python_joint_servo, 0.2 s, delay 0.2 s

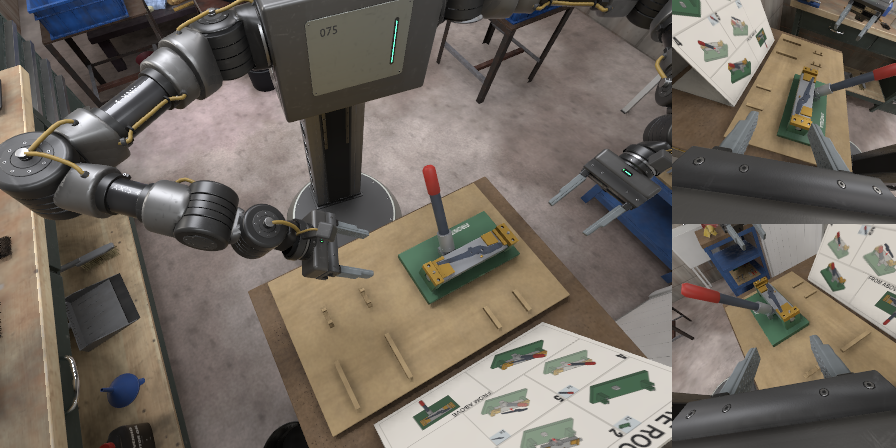R joints 98 54 -104 121 -26 6 -95, 504 -126 171, 21 79 -57, 97 -26 0, 70. L joints 98 64 -104 99 -35 34 -114, 564 286 172, 21 -79 -57, -97 -25 0, 70. Torso joints 702. Camera 719 -231 752, -45 12 -89, 32 95 -4
right.servo_j([1.706, 0.937, -1.820, 2.116, -0.456, 0.112, -1.652])
right.gripper.move(0.070)
left.servo_j([1.717, 1.112, -1.809, 1.723, -0.608, 0.593, -1.986])
left.gripper.move(0.070)
torso.move(0.702)

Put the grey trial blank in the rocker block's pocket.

finish()
